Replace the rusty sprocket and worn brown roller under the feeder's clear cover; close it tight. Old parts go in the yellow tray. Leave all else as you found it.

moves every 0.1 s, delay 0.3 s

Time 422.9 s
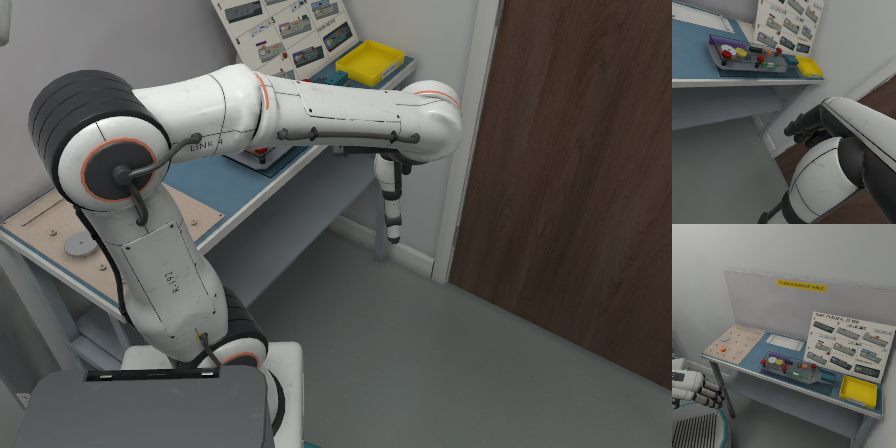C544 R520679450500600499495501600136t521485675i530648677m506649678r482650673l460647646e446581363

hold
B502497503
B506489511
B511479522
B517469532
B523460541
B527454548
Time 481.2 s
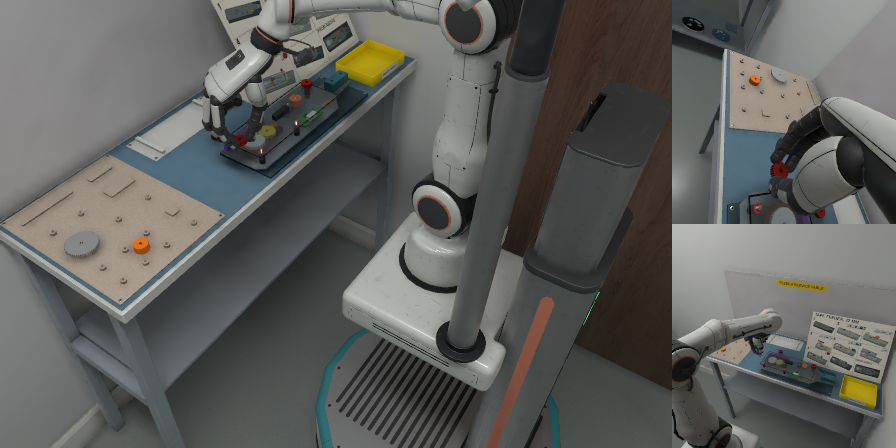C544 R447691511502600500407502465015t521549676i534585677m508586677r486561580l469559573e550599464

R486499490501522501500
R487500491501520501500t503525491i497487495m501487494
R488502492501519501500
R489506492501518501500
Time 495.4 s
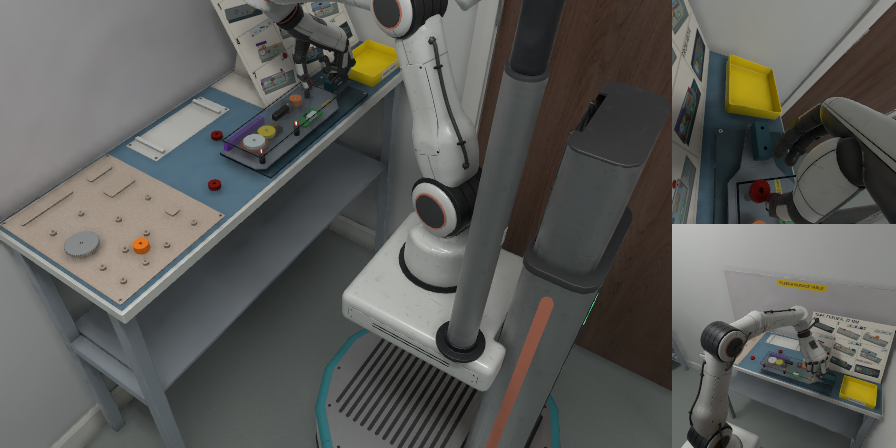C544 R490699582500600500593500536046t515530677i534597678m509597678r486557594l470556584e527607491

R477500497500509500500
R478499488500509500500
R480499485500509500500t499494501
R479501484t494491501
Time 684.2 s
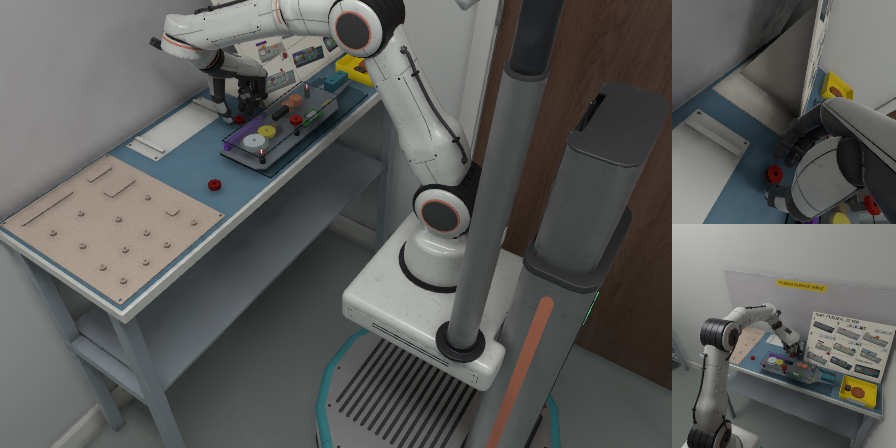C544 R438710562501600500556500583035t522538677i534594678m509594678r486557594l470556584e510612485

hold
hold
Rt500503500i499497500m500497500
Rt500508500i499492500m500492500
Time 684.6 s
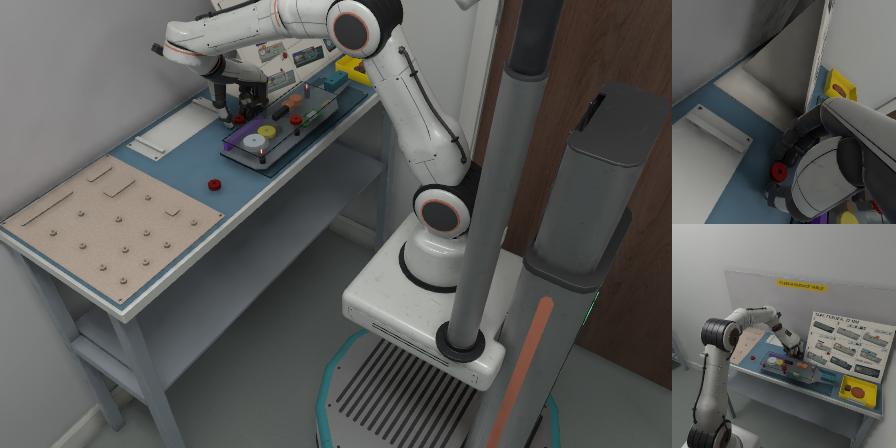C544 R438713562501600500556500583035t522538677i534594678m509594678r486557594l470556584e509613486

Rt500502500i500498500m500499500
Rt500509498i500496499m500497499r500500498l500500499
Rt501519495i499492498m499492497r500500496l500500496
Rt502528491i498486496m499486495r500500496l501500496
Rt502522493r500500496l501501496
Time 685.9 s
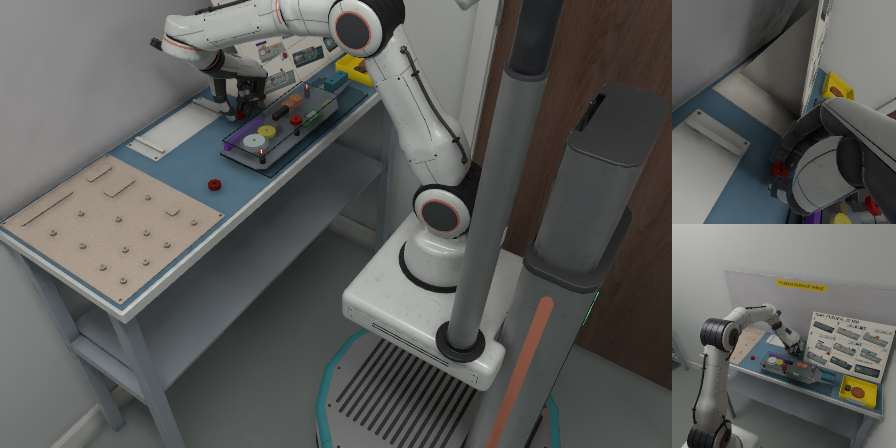C544 R438708562501600500556500583016t522550675i534587677m509587677r486558584l470558575e510612485

R509475503500492500500
R514486506500487500500
R519494509500481500500t502524491r500502499
R524498510500477500500
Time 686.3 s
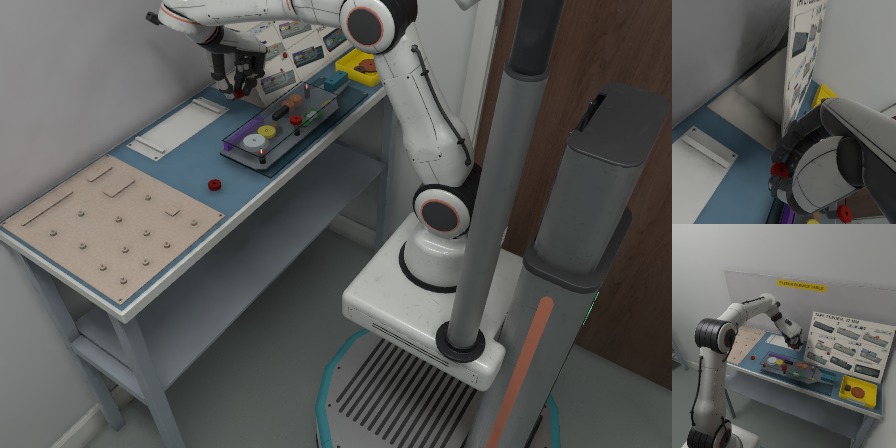C544 R439694562501600500552500585015t522550675i534586677m508587677r486559581l469559573e514609483

R528499512500473500500
R531499514500470501500
R533499514500468501500
R532499513501469501500
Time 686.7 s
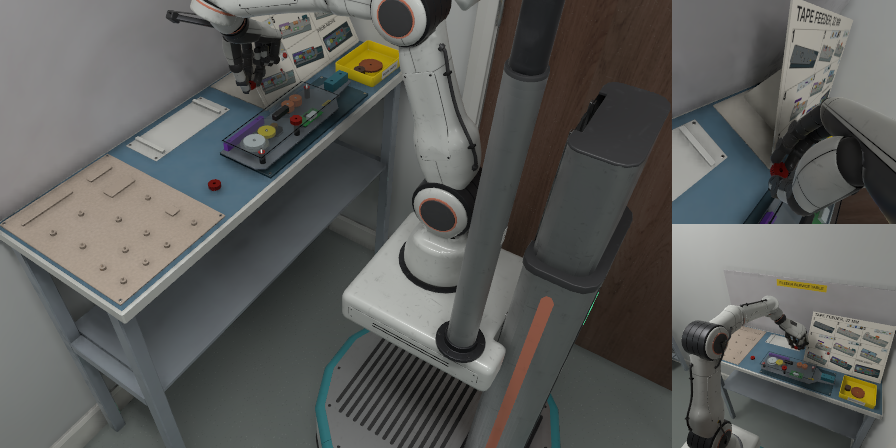C544 R448692567502600499524500597015t522550675i534586677m509587677r486561580l469559572e526604479

R529499512501472501500
R525498511501477501500
R522498510501480501500
R520499509500481501500
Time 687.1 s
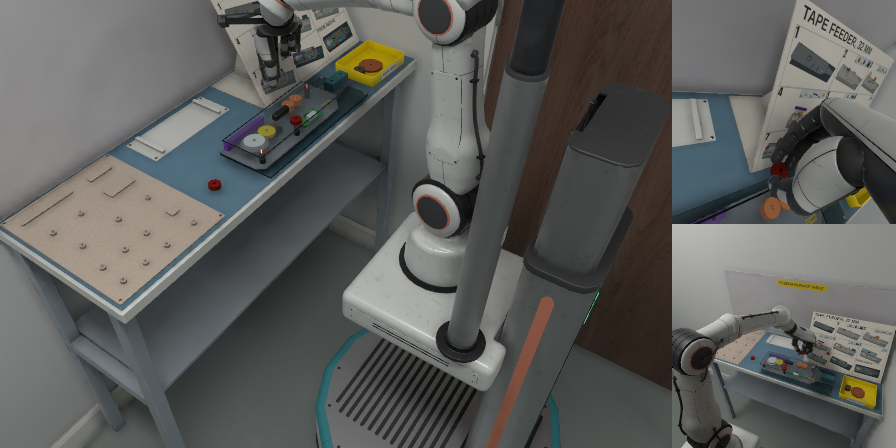C544 R461692573502600499477501597015t522550675i534586677m509587677r486561580l469559572e541600473

R519500508500482500500
R519500508501482500500
R519499508500482500500
R518500508500483501500
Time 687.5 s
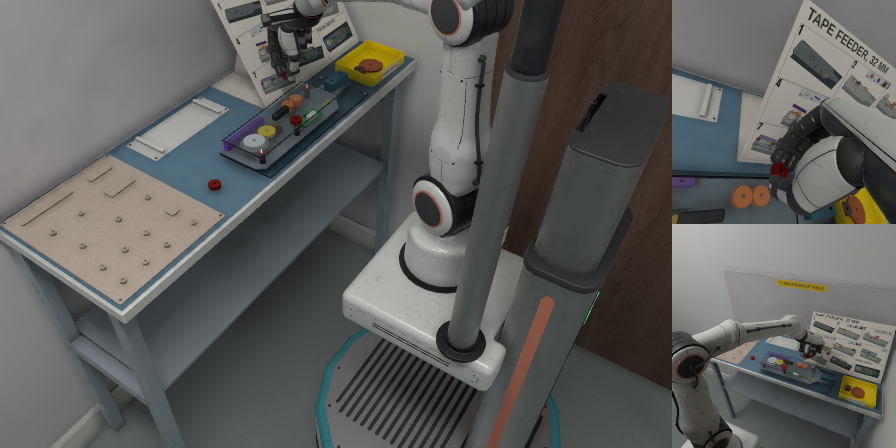C544 R469692577501600499448502586015t522550675i534586677m509587677r486561580l469559572e546599470

R515502507500485501500
R511506505500489500500
R507511503500493500500
R504512501
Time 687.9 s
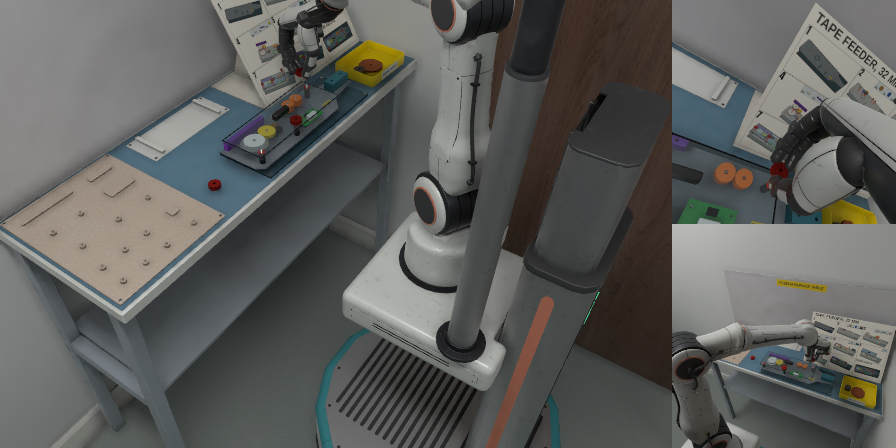C544 R477692580501600500428501569015t522550675i534586677m509587677r486561580l469559572e547600471

R501507500
hold
R500499499
hold
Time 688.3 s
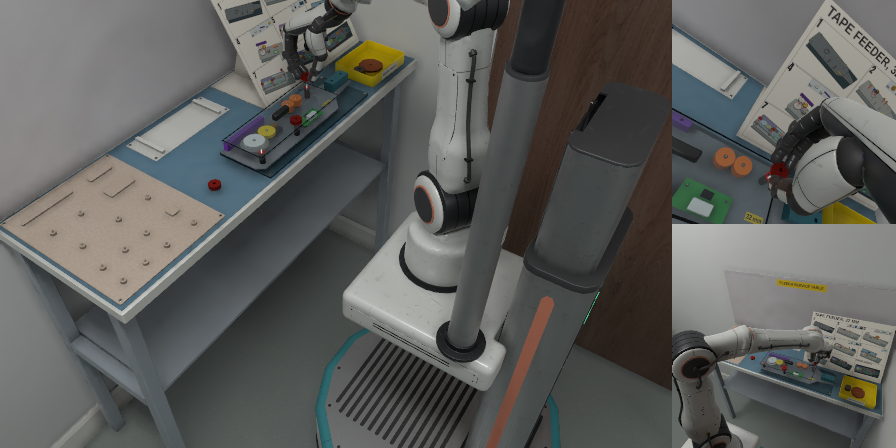C544 R479696582501600500422501562015t522550675i534586677m509587677r486561580l469559572e546600475

hold
R501503499
R502505498
R501506498
R501504499
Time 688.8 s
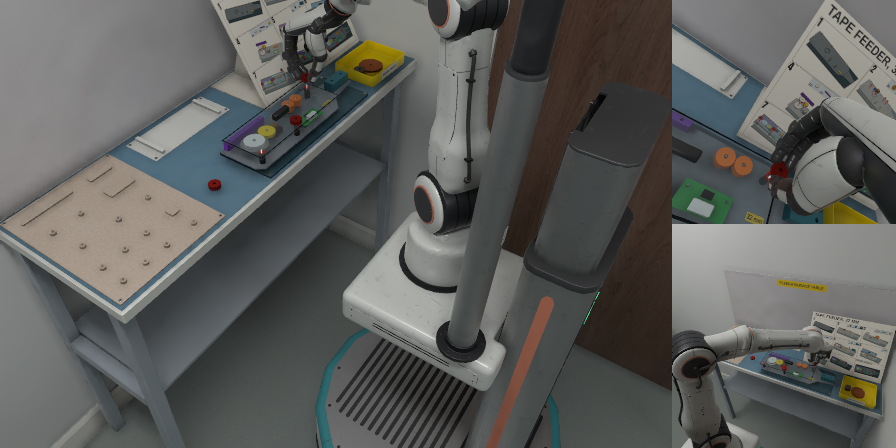C544 R479696582501600500422501563015t522550675i534586677m509587677r486561580l469559572e546600475

R500504499
R500504500500501500500
R501503499500509500500
R501501499500517499500
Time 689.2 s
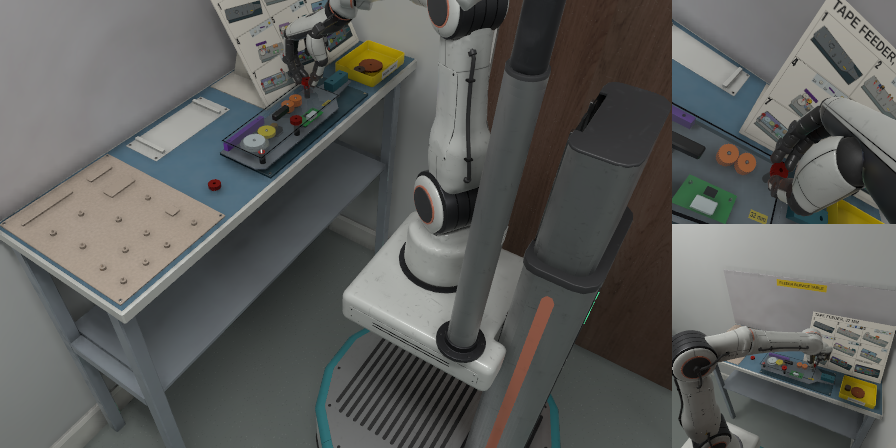C544 R479699581500600500422501563015t522550675i534586677m509587677r486561580l469559572e546600475

R500502499500520499500
R500501499500521500500
R500501499500520500500
R500502499500519499500
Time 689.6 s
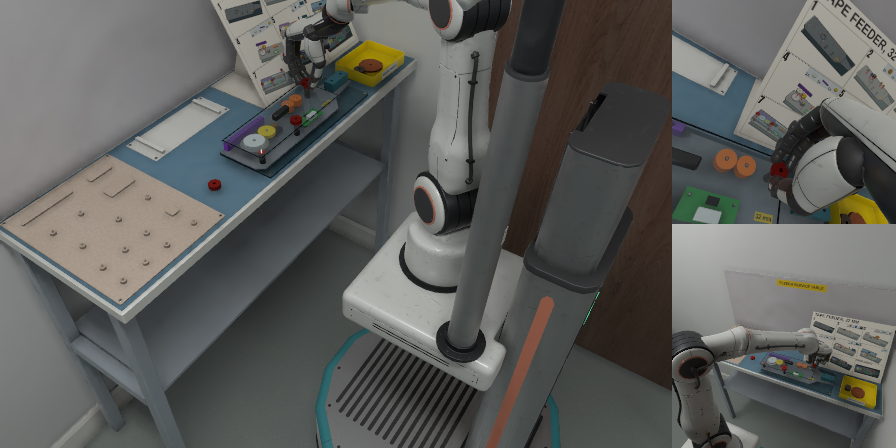C544 R479700581501600499434501575015t522549675i534586677m509586677r486561580l469559572e546600473

R500501499500520499500
R500501499500521499500
R500502499500523499500
R499502499499526499500
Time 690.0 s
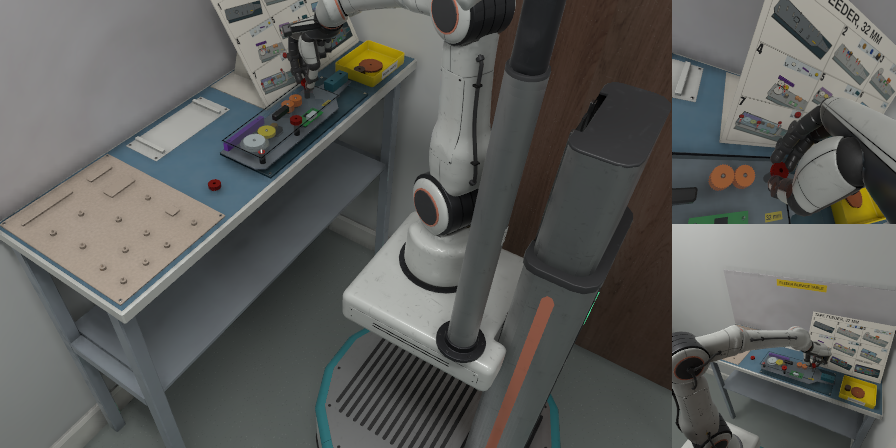C544 R479700581500600500459501591015t522549675i534585677m509586677r486561580l469559572e547599470

R499501500499529499500
R499501500500535499500
R499502500500541499500
R499501500499545499500
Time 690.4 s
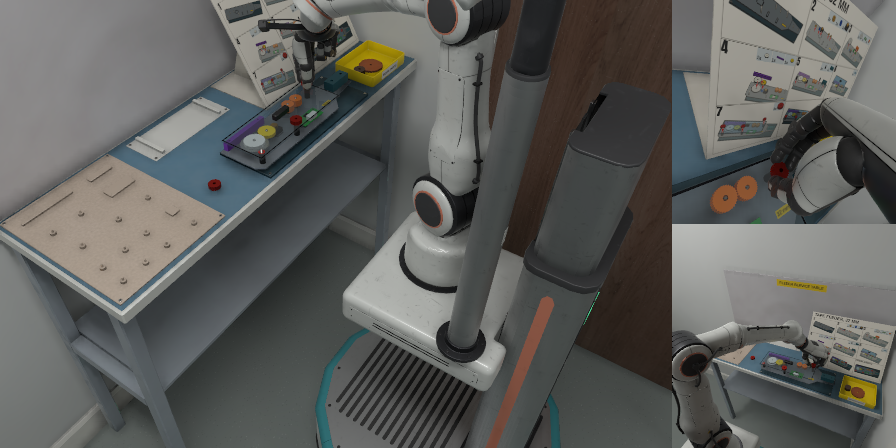C544 R479700581500600499495501600015t522549675i534585677m509586677r486561580l469559572e545600471

R499501501499547499500
R499502501499545499500
R500501501499541499500
R500501501498538499500
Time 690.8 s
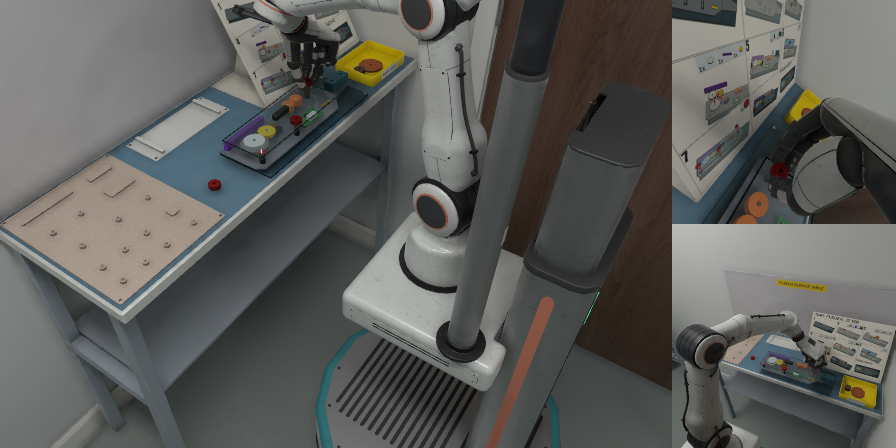C544 R478699582500600500555500584015t521549675i534585677m509586677r486561580l469559572e536602479

R500501501498533499500
R500501500499528500500
R500501500499524500500
R500500500499515500500
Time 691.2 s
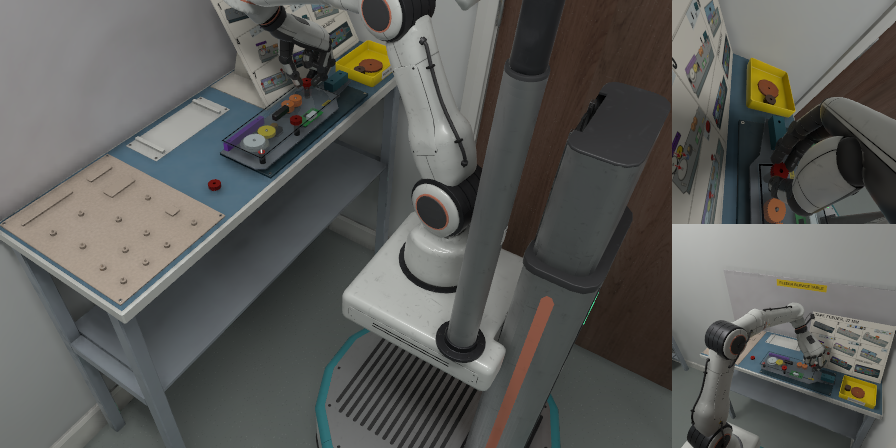C544 R478699582500600500592500539015t521549675i534585677m509586677r486561580l469559572e522609492

R500498500
R501497499
R501496499
hold
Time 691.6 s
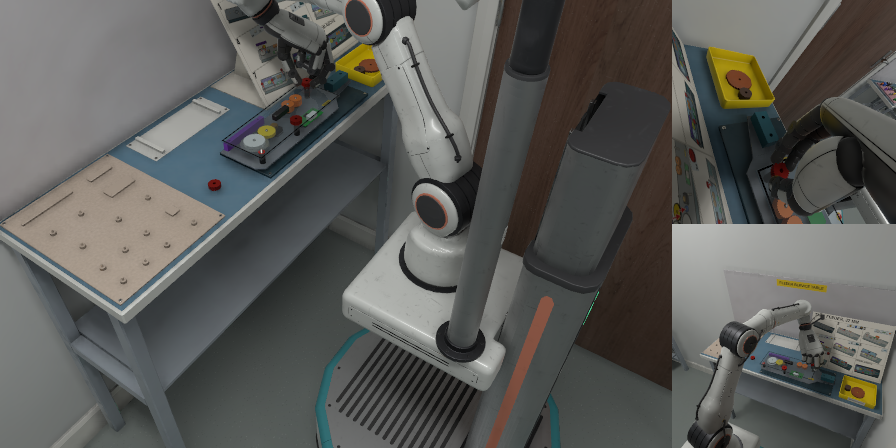C544 R478699582501600500599499511015t521549675i534585677m509587677r486561580l469559572e515615500

hold
Rt502514496i498493498m500493497
R501497500t500501500i500499500m500499500
R502497500t500499500i500501500m500501500
R503498499t500499500i500502500m500501500
R505498499t500499499m500502499
R506500499t500499499i500503500m500503500
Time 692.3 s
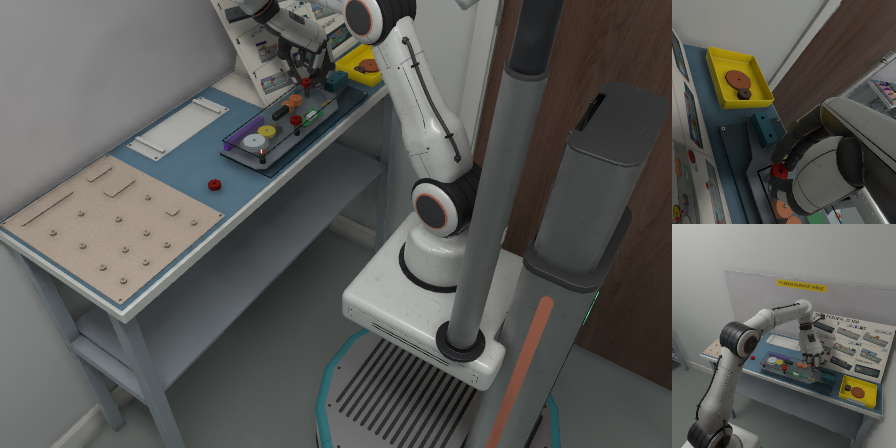C544 R478699582501600499599499511018t521548676i534586678m509587678r486561580l469559572e515615500

R507500500t500493499i500508500m500508500r500499502l500499502
R508500501t500492500i500509500m500507501r500499505l501497508
R509500504t500493500m500506500r500498505l500499506
R511500508r500497509l501499504
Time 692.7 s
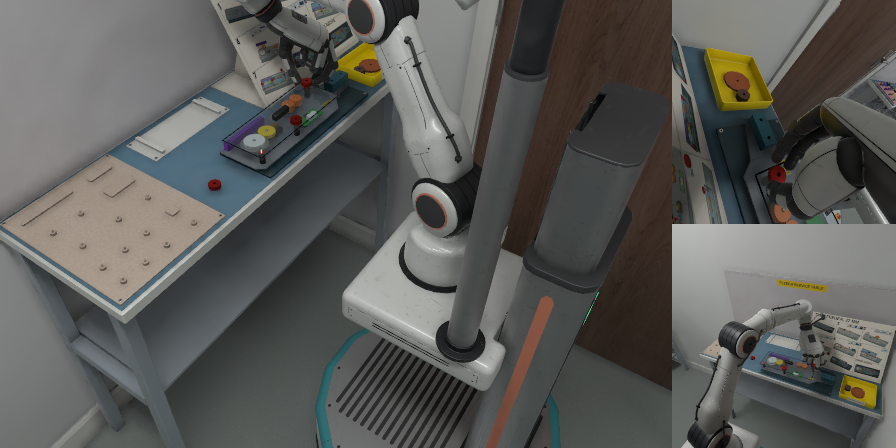C544 R480698582500600499599500511026t521542676i534588678m509590677r486561580l469559572e516614500

R515500510t501500500m500501500r500499505l501498504
R519500511500498500500t502504500r500501505l501498504
R523500513500489500500t502510499r500500503l501498504
R525500513500479500500t499514499r500500503l501500503
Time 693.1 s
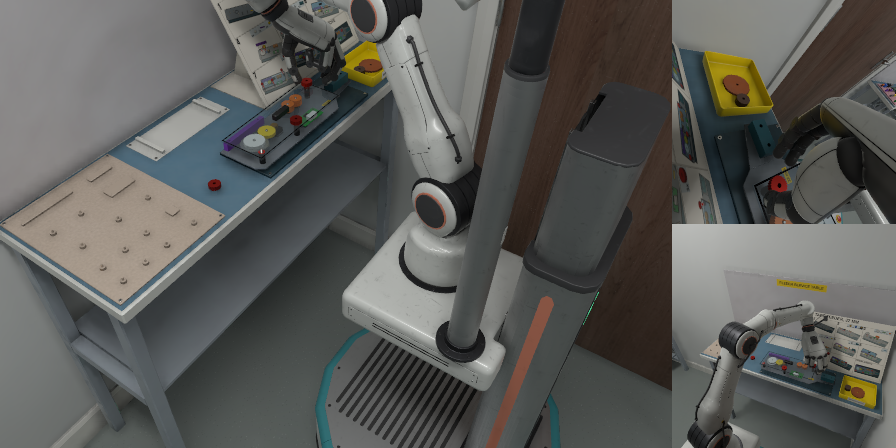C544 R483698585500600499599500511048t520528677i534597678m509597678r486558588l469557579e518614500

R520499498500474500500t497511499
R511498484501475500500t499503500r500499502
R494498479501484500500t499499500
R479499484
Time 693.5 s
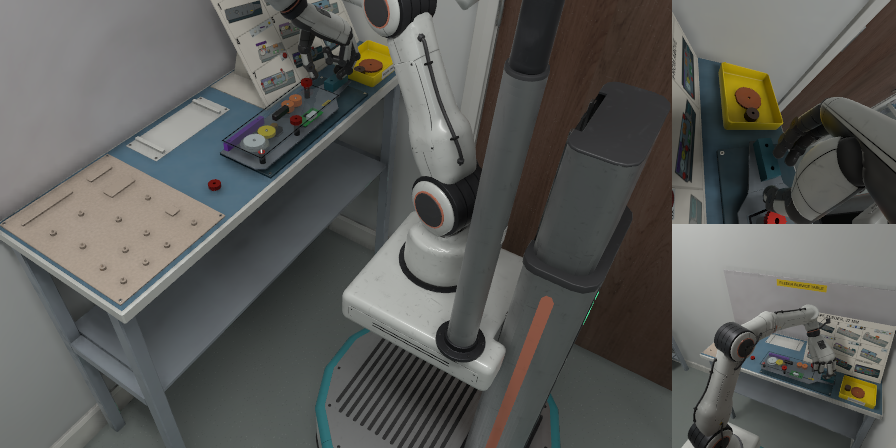C544 R492699590500600498595500531040t523536676i534597678m509597678r486558592l470555584e523611498

R475501491
R478501497500500499500t501495501
R481500506t505490502
R486500515t509488503
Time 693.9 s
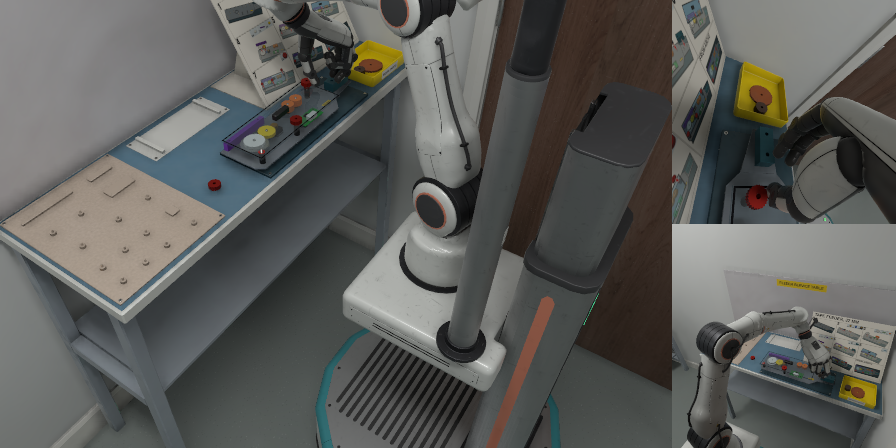C544 R489699583501600499587500549033t519543675i534597678m509597678r486557594l470555584e529606489

R498501520t514493502
R510502520501498501500t513502501
R516500523501489501500t508508500
R518499522500480500500t502511499
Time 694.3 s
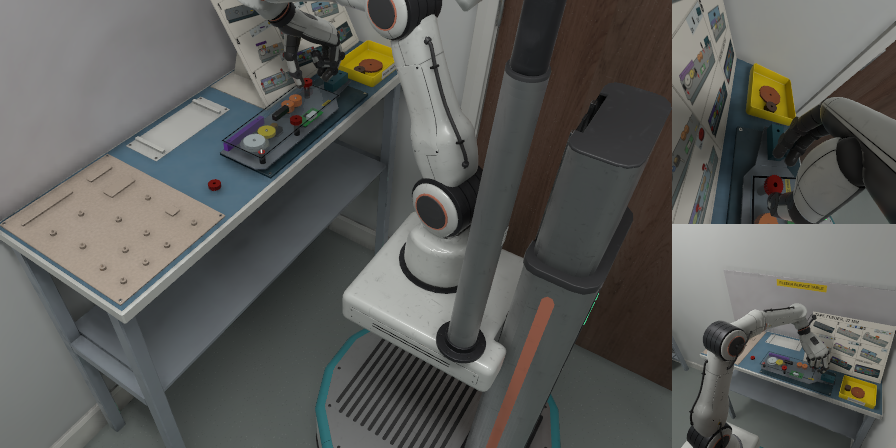C544 R482698586501600499587499550048t517527677i534597678m509597678r486557594l470555584e524608492

R519499507500475500500t498508499
R517499489501475501500t495503499
R503498479502484501500t495501500
R487498478t496500500
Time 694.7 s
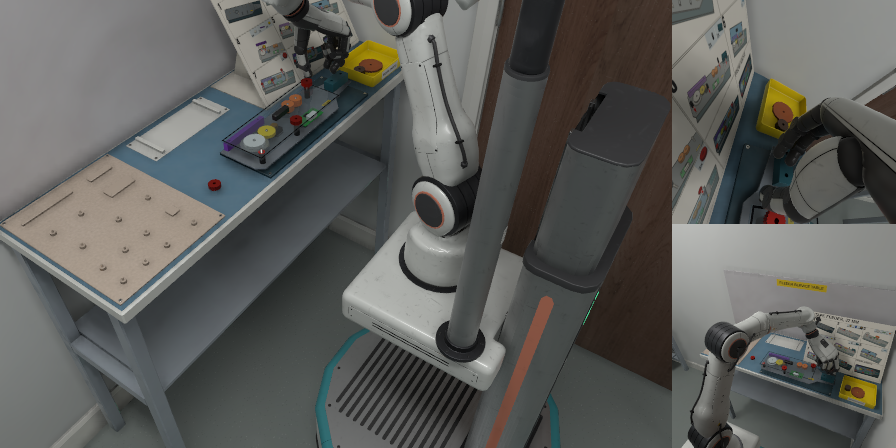C544 R488699595501600498575500566042t528534677i534597678m509597678r486557594l470555584e527608493

R480500483
R481500488500500500500t501495501
R481500498t504489502
R482500508t509488502
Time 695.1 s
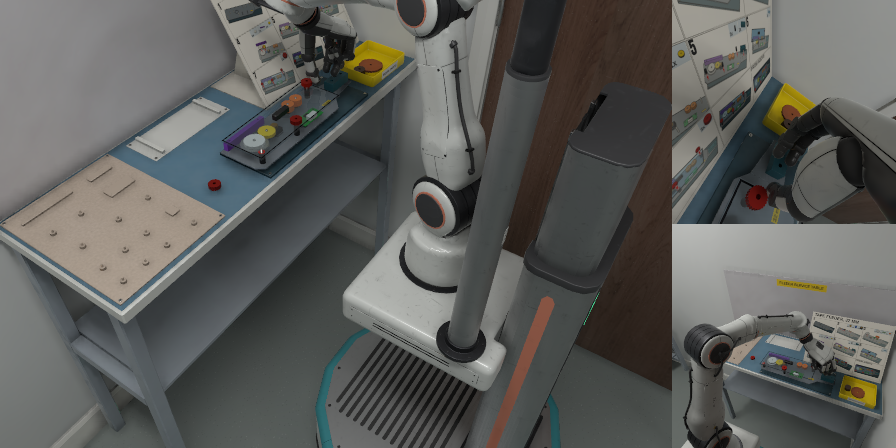C544 R488699587501600500561500580032t519543675i534597678m509597678r486557594l470555584e535603483

R489502517t514493502
R500502523500499500500t514502501
R506500527500489500500t508507500
R508499527501479500500t503510499
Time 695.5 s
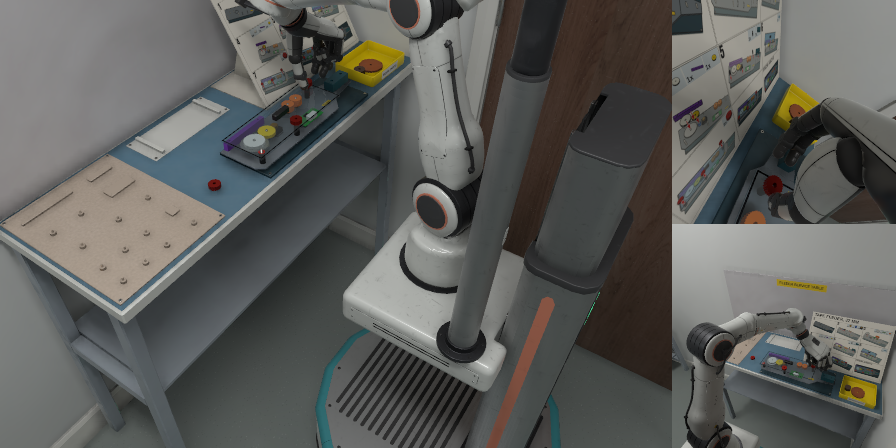C544 R481699587501600499560500580049t516527677i534597678m509597678r486557594l470555584e532604484

R515499513501475501500t499507499
R520498497501476501500t495504499
R511497482501485501500
R497499475t496500500
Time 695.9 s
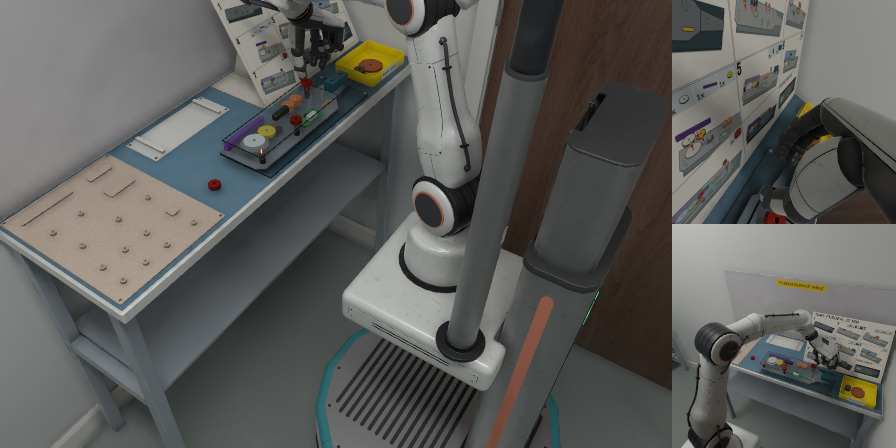C544 R482700597502600499542500591042t527533677i534597678m509597678r486557594l470555584e531605488

R489500476501499500500
R487500480
R484501480t504490502
R483502481t508489502
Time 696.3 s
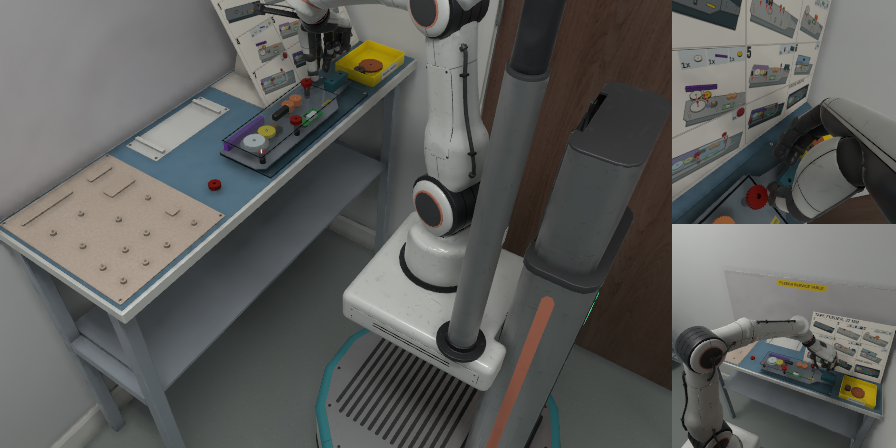C544 R485699590501600500524500597033t519543675i534597678m509597678r486557594l470555584e539601479

R489502488t509495501
Rt502500500
Rt499503500
hold
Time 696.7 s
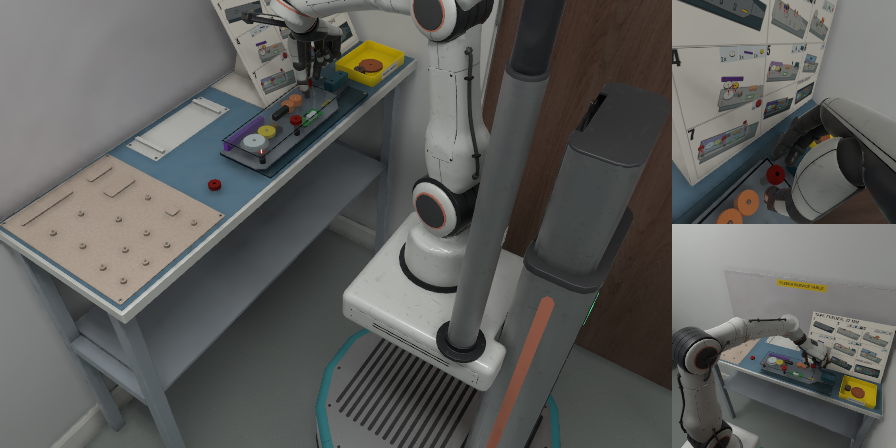C544 R479700582501600500524499597042t522533677i534597678m509597678r486557594l470555584e540601476

R500500502
R499499511
R498498520
R498498522
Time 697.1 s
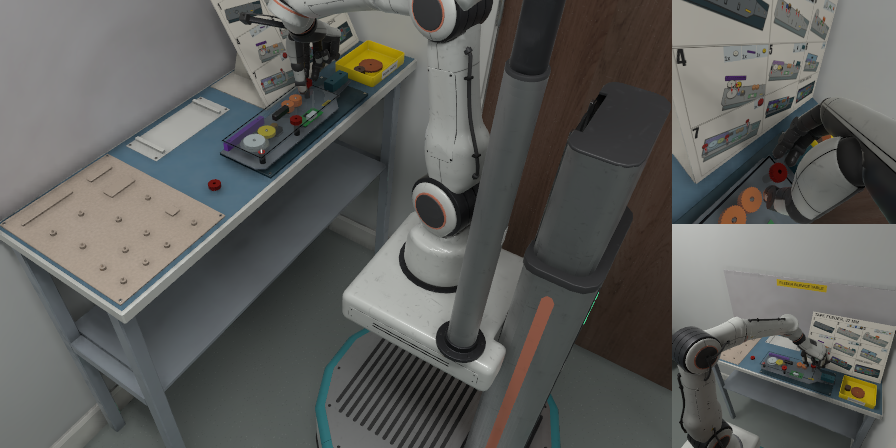C544 R479700582501600500524500597040t522535677i534597678m509597678r486557594l470555584e540601476

R499499523
R502499527t500510498
R509499528t497513498
R523499513t497509498
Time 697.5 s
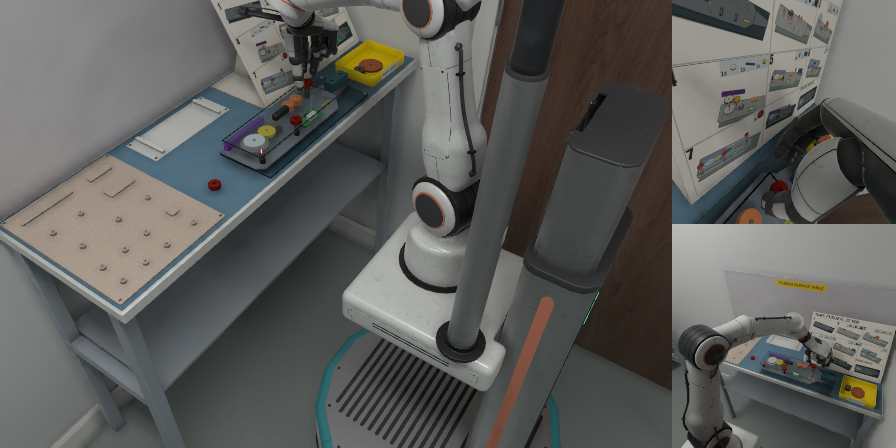C544 R477699589501600499524501597050t523526678i534597678m509597678r486557594l470555584e537602480

R531499495t499501500
R520499481
R500499474t500497501
R488500476
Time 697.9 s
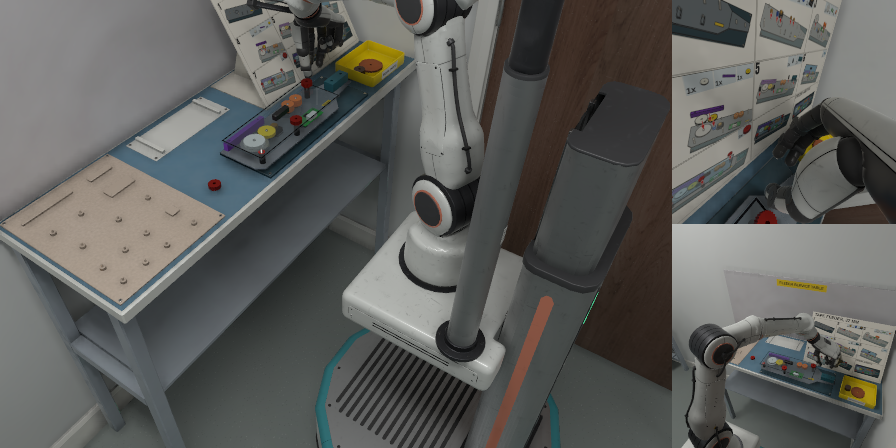C544 R483700597502600499524501597037t521539676i534597678m509597678r486557594l470555584e535603485

R487500482t501496501
R483500491t505492502
R480500500t509491502
R483500511t514496501
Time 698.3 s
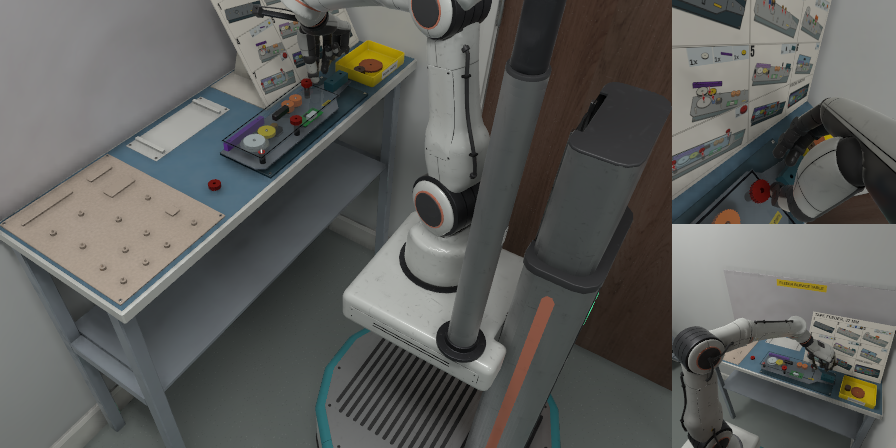C544 R484699588501600500524500597033t516542675i534597678m509597678r486557594l470555584e540601478

R491500520t515505500
R500500527t509511499
R508500528t502513498
R521499514t498508499
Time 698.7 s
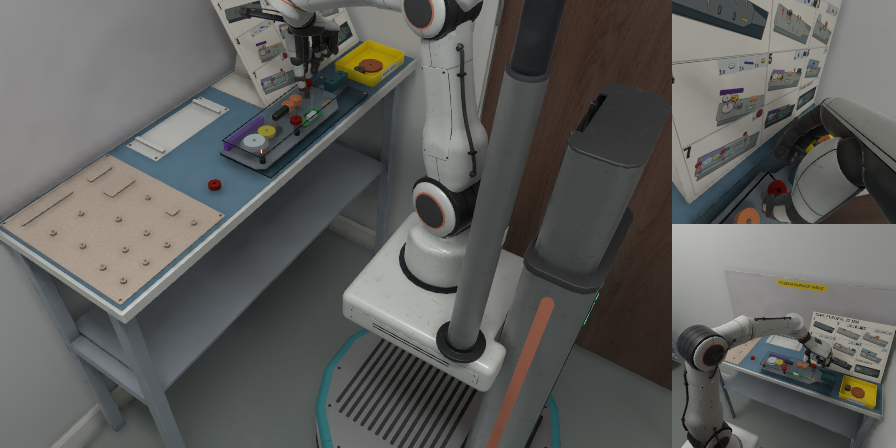C544 R478699589502600500524500597052t523524678i534597678m509597678r486557594l470555584e537602480

R530499496t495502500
R519498481t494499500
R501499474
R489500476t498499500
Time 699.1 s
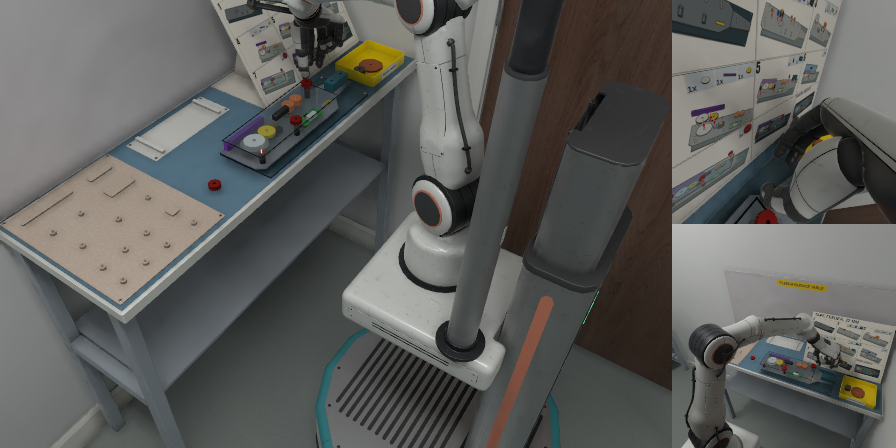C544 R483700597502600499524501597039t527537676i534597678m509597678r486557594l470555584e535603485

R486500482
R482500491499500500500t504492502
R480500500t508492502
R484501512t513496502
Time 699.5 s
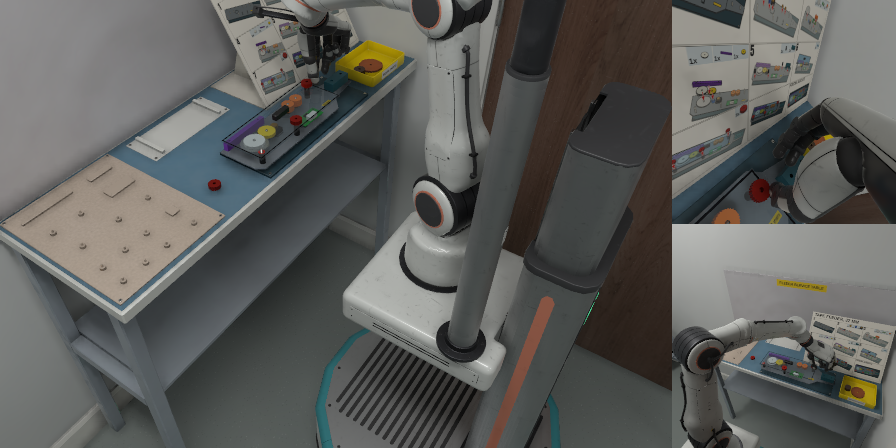C544 R484699588501600500524499597033t516542675i534597678m509597678r486557594l470555584e540601478

R492501520t514504501
R499501528t509511499
R507500528t502514498
R521500514t498510498
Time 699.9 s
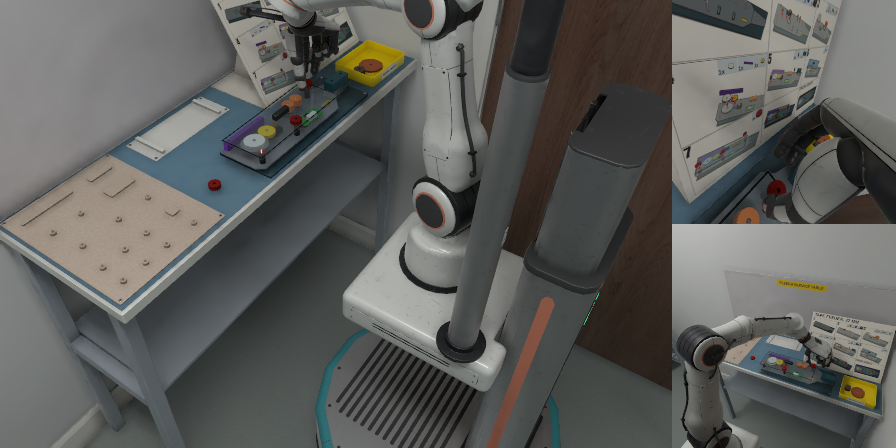C544 R478699589501600499523501597052t522523678i534597678m509597678r486557594l470555584e537602480

R531499497t495503500
R519498482t495499500
R500499475t496498500
R488500476
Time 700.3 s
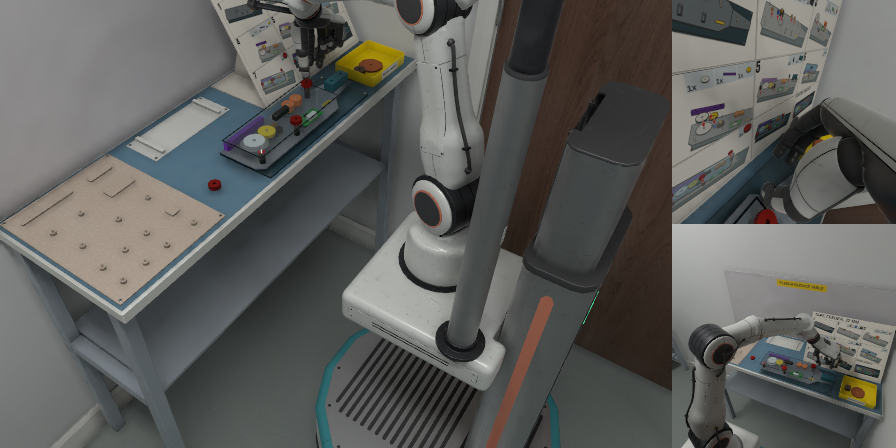C544 R483700597501600498524501597038t526538676i534597678m509597678r486557594l470555584e535603485

R486500481t500496501
R482500490t504492502
R479500500t508490503
R483501512t513495502
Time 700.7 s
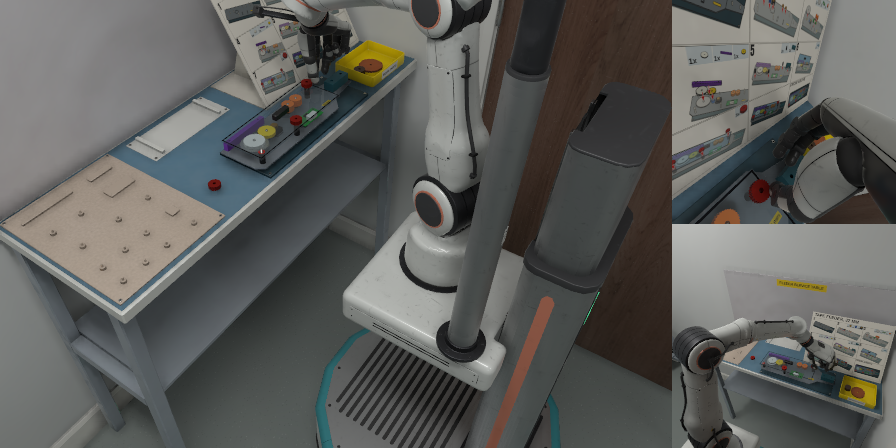C544 R484699589501600500524500597032t516543674i534597678m509597678r486557594l470555584e540601478

R492501521t514504501
R500501527t508510499
R507500528t502513498
R521500514t498509498
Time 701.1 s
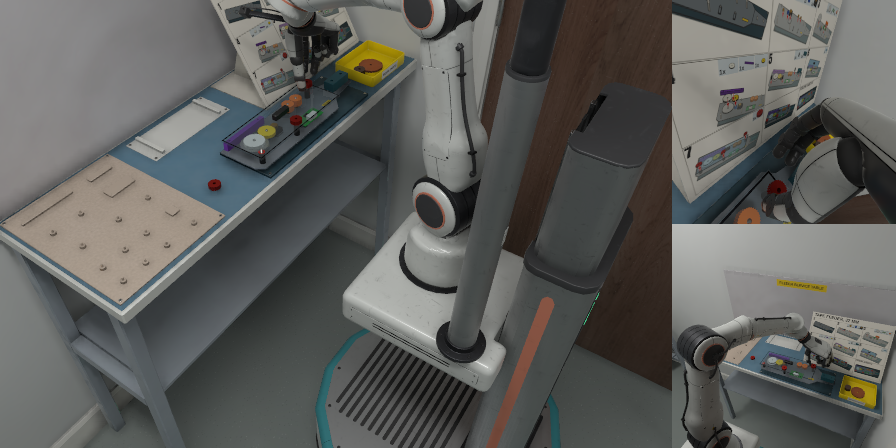C544 R478699589501600499524501597052t523524678i534597678m509597678r486557594l470555584e537602480

R531499497t495503499
R519498482t495500500
R498498473t496498500
R482500467
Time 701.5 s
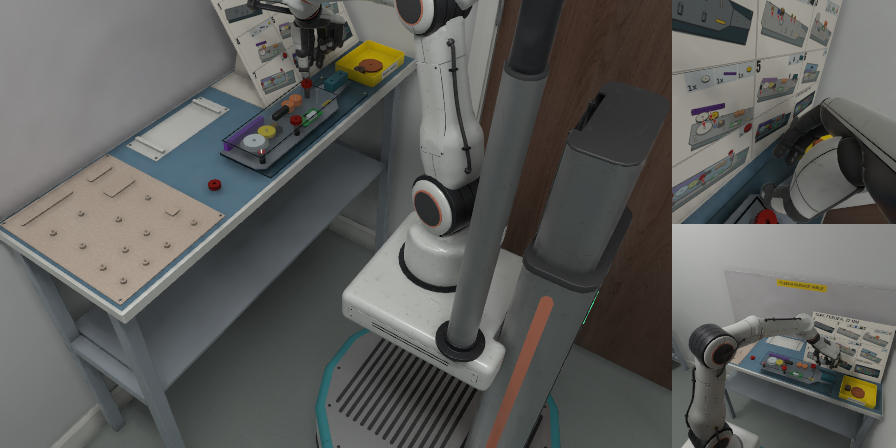C544 R483700597501600498524501597039t526537676i534597678m509597678r486557594l470555584e535603485

R476502466
R480502476t506487504
R490503490t509488503
Rt502498501
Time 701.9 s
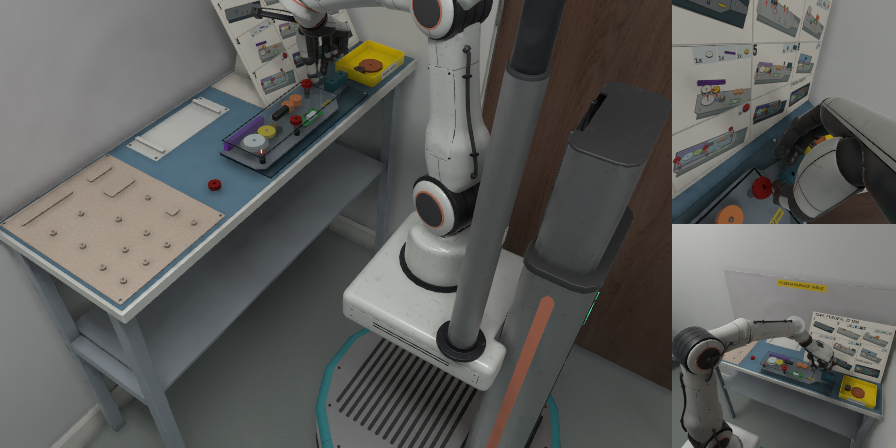C544 R483699586501600500524500597028t514547673i534597678m509597678r486557594l470555584e540601477

Rt500501500
Rt499505499i500498500m500497500
R500500500t499510499i500493500m500492500
Rt499513500i500489500m500488500
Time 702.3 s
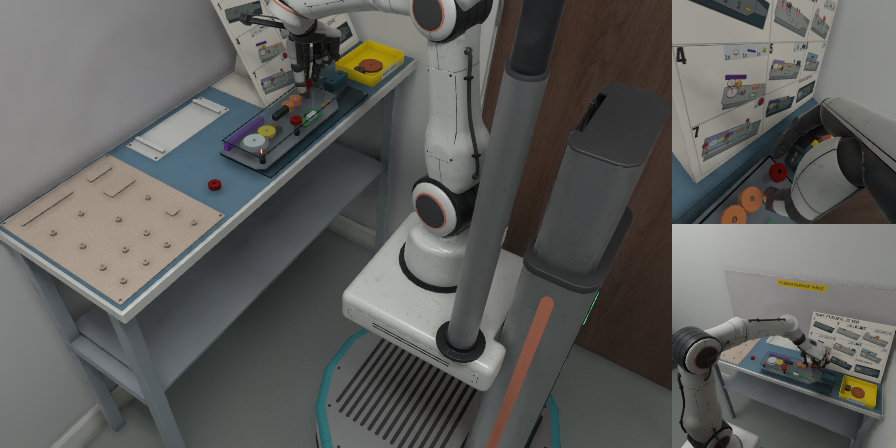C544 R479700582501600500524500597042t523533677i534597678m509597678r486557594l470555584e540601476

Ri500489500m500489500
Rt500504500i500496500m500495500
Rt500500499i500499500m500499500
Rt501509497i499497499m500496498r500500498l500501499
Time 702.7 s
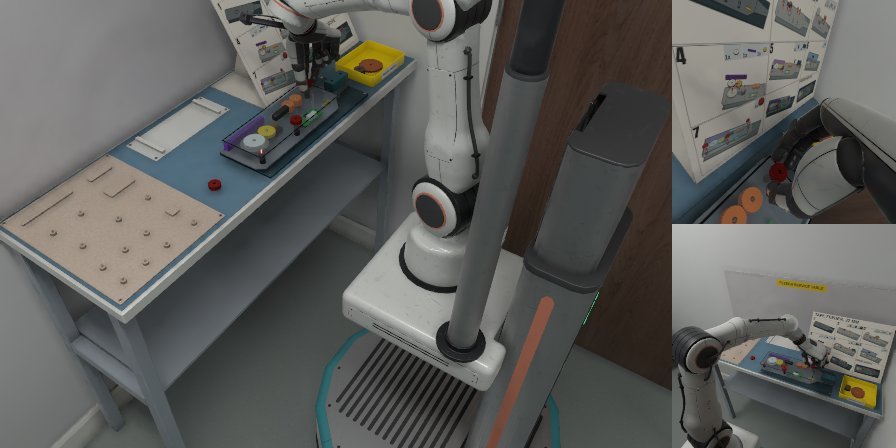C544 R479700582501600499524500597023t521544677i534588678m509588678r486557594l470555584e540601476

Rt502519494i498492497m500492496r500500496l500501497
R500499500500502500500t503525492i498489496m499489494r500500496l501500496
R500499500500510500500m499489495r500500496l501501496
R500499500500520500500r500500496l501501496
R500499500500528500500r500500496
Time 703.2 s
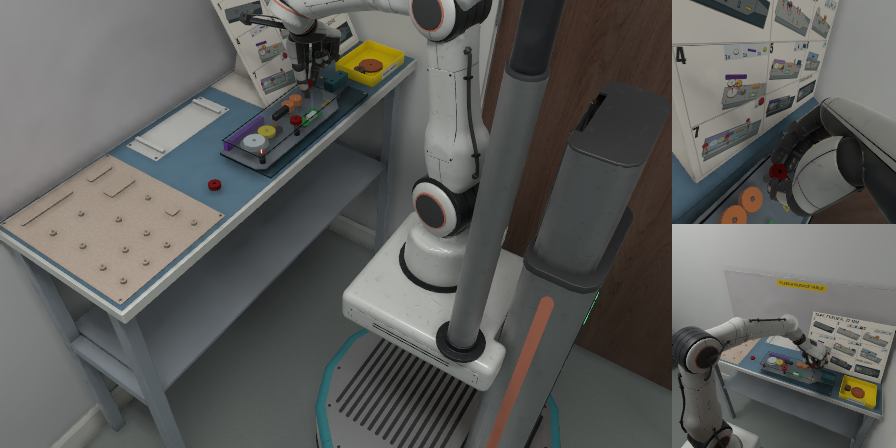C544 R479700582501600499524500597017t521547676i533585677m509585677r486557591l470556582e540601476

R500499500500534500500r500501496l500501497
R500499501500539500500r499501496l500501497
R500499501499542499500
R501499500499539499500t507522493r499501496l500501497
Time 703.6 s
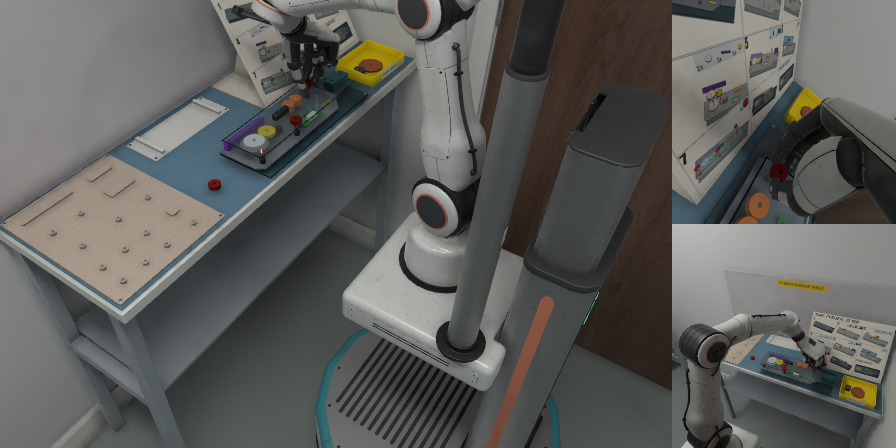C544 R479700582500600500554500584015t519548676i534584677m508584677r486557586l470557578e535602480

R501499500499537500500
R501499500499532500500
R500499501499525500500t510522493m500489495r500502498l500501498
R500499501499515500500
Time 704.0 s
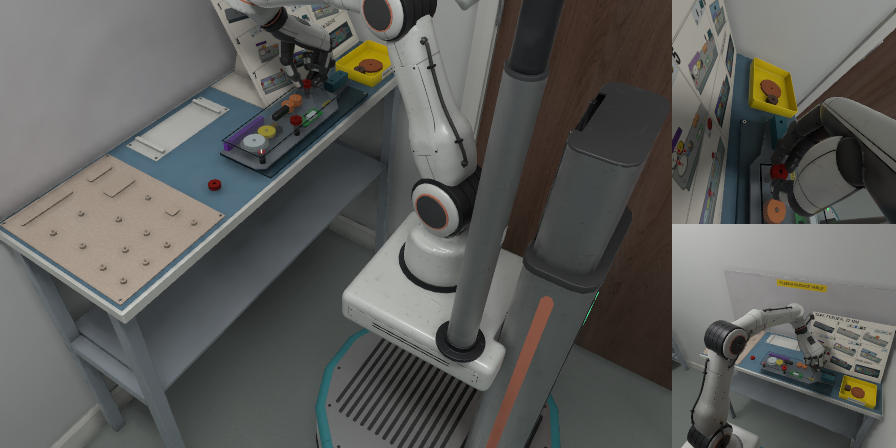C544 R478700582500600500591500540015t517548675i534584677m508585677r486558582l469558574e522609492

R501499500
R501499500500501500500t512521493i497490497m500488495r500502499
hold
Rt507517495i498492497m500491496r500501500
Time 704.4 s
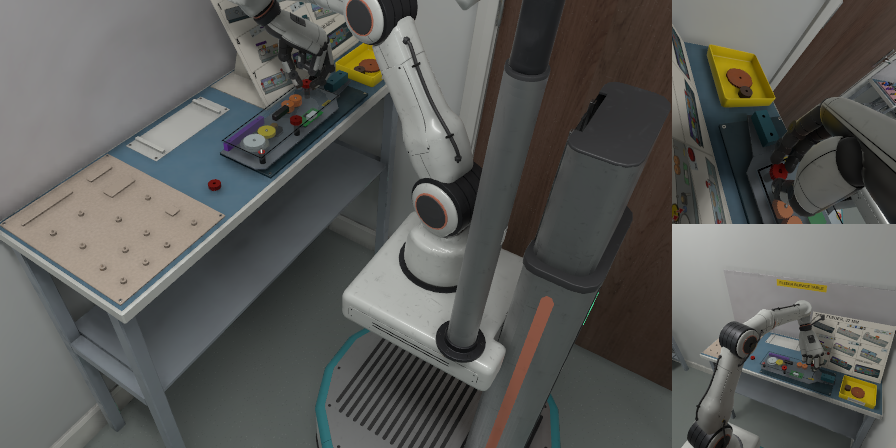C544 R478700582500600499599500511015t516549675i534584677m508585677r486560580l469560572e516615500

Rt499506499i500497499m500497499r500499500
Rt496500500i500501500m500501500
Rt497499500i500502500r500499500
Rt498499499i500503500m500501499
Rt499498500i500502500m500502500
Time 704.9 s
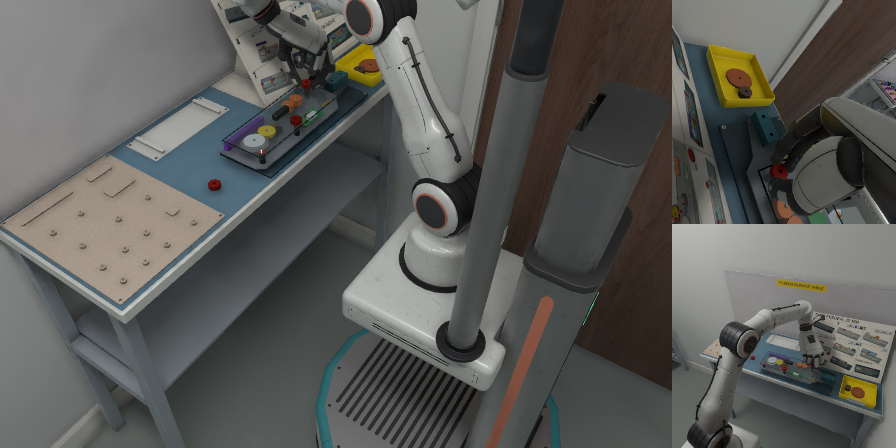C544 R478700582500600499599500511016t520548676i534584677m509585678r486561579l469560572e516615500

Rt500494500i500506500m500506500r500499502l500499502
Rt502493500i500507500m500508500r500496504l501496504
Rt503494500r500498508l500499506
Ri499503500m500503500r500499506l501497505
